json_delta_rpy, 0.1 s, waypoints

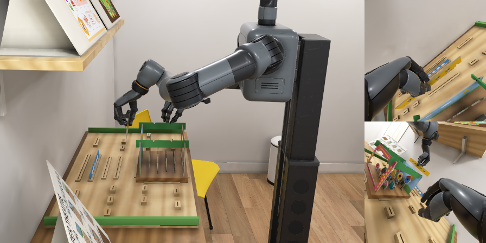R 399 -253 122, 37 37 -85, 61 59 53, 16, tips 17 29 124, 25 62 125, 6 62 125, -12 33 67. L 541 29 201, -8 -1 -100, -100 -3 8, 0, tips 17 -37 124, 24 -52 123, 6 -50 120, -12 -33 68. Base. Camera 301 1515 704, 2 -95 -31, -100 -3 3

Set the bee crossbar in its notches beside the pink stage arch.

{"right": {"position": {"x": 0.2, "y": -0.4, "z": 0.4}, "thumb": {"thumb_x": -0.1, "thumb_y": 0.1, "thumb_z": 0.0}, "index": {"index_x": -0.2, "index_y": 0.0, "index_z": 0.0}, "middle": {"middle_x": 0.0, "middle_y": 0.6, "middle_z": 0.3}, "ring": {"ring_x": 0.3, "ring_y": -0.3, "ring_z": 0.4}}, "left": {"position": {"x": -26.8, "y": -4.5, "z": 10.2}, "rotation": {"roll": 0.1, "pitch": -2.9, "yaw": -0.9}, "thumb": {"thumb_x": 3.1, "thumb_y": -25.1, "thumb_z": -10.8}, "index": {"index_x": -0.8, "index_y": 9.1, "index_z": -4.4}, "middle": {"middle_x": 0.0, "middle_y": 10.3, "middle_z": -6.5}, "ring": {"ring_x": 0.3, "ring_y": 0.2, "ring_z": 0.4}}, "base": {"forward": 0.1, "left": 0.0, "turn_left": 0.0}}
